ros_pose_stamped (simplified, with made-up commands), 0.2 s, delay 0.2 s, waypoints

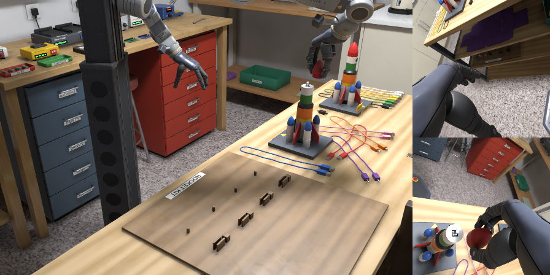R 581 -85 1042, 0 0 -100, -48 88 0, 28, tips 14 25 124, 24 69 125, 6 68 125, -10 42 56, -22 42 51. L 125 254 856, 0 0 -100, -100 0 0, 96, tips 15 12 123, 21 -106 124, 4 -106 125, -13 -107 122, -28 -104 102. Base. Camera 417 -1309 1428, -13 88 -45, 99 14 -1
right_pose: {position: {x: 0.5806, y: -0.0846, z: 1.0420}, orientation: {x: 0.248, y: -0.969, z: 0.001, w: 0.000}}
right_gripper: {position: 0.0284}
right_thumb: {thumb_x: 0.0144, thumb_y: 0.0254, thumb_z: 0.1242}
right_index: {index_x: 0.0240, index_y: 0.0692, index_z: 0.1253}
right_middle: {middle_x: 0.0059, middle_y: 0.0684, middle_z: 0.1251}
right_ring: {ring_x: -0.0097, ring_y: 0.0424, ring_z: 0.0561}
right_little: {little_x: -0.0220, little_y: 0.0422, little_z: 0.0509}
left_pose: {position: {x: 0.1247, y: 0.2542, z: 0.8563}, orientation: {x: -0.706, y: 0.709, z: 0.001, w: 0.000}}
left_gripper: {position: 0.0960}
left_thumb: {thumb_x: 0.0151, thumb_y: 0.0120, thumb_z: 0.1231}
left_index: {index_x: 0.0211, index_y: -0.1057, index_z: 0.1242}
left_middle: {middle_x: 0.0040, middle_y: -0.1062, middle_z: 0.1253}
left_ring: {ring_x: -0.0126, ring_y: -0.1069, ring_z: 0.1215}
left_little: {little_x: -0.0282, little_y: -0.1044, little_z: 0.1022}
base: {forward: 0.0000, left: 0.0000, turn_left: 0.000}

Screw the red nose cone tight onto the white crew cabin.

right_pose: {position: {x: 0.5585, y: -0.0962, z: 1.0381}, orientation: {x: 0.245, y: -0.969, z: -0.002, w: -0.002}}
right_gripper: {position: 0.0138}
right_thumb: {thumb_x: 0.0154, thumb_y: 0.0383, thumb_z: 0.1213}
right_index: {index_x: 0.0229, index_y: 0.0630, index_z: 0.1230}
right_middle: {middle_x: 0.0055, middle_y: 0.0631, middle_z: 0.1226}
right_ring: {ring_x: -0.0098, ring_y: 0.0426, ring_z: 0.0560}
right_little: {little_x: -0.0217, little_y: 0.0422, little_z: 0.0508}
left_pose: {position: {x: 0.1247, y: 0.2541, z: 0.8563}, orientation: {x: -0.707, y: 0.707, z: 0.001, w: -0.001}}
